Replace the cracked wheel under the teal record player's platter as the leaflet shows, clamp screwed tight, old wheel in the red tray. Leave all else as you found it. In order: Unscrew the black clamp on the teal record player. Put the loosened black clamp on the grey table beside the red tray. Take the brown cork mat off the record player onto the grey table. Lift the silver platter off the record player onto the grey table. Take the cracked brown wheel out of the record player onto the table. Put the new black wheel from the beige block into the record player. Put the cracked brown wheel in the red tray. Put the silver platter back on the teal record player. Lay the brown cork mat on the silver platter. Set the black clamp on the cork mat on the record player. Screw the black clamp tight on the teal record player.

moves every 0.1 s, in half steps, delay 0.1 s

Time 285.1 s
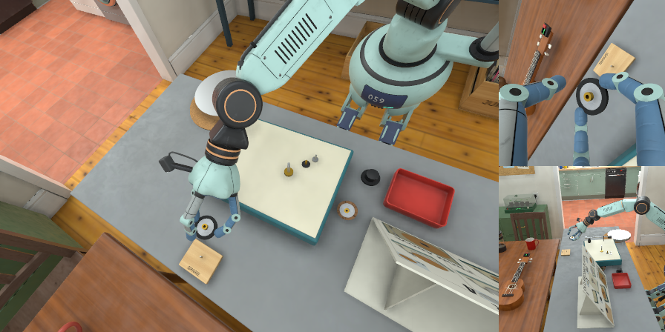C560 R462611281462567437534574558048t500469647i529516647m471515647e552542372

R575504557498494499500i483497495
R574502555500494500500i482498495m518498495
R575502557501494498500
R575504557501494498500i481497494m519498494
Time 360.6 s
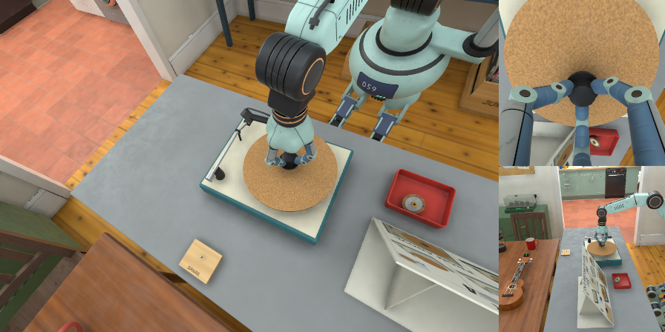C560 R506619320500600500582500557024t500480645i518510645m483510645e562535384

R500500500i470484479m529482480
hold
R498502499
R498504499
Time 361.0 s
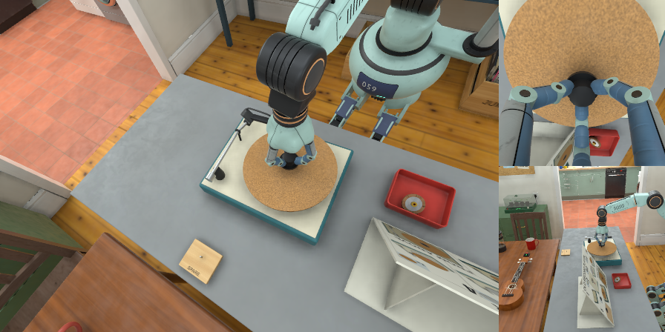C560 R506619320500600500582500557024t500480645i518511645m483510646e562535384

R498506499
R498506499
R500506500
R500506500
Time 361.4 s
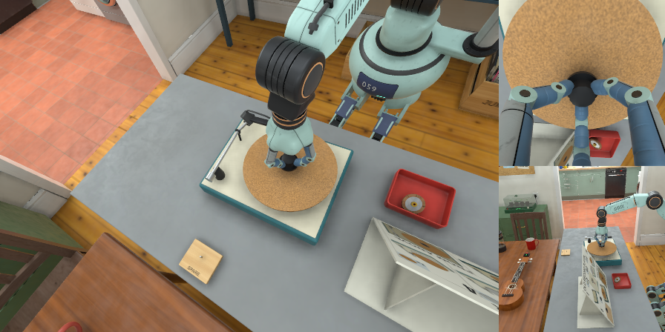C560 R506620319500600500582500557024t500480645i518511645m482510646e562535383

R500504500
R500506500
R500506500
R500508500
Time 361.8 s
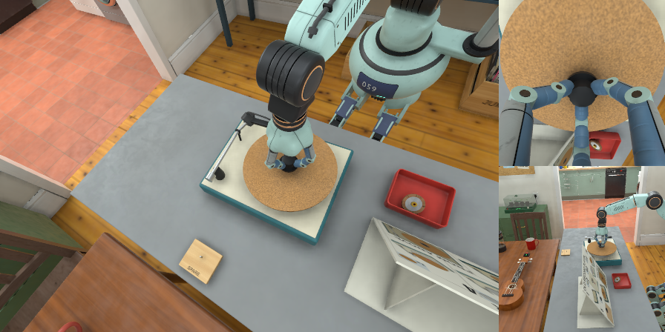C560 R506622319500600500582500557024t500480645i518511645m482510646e562535383

R500508500
R500506500
R500506500
hold
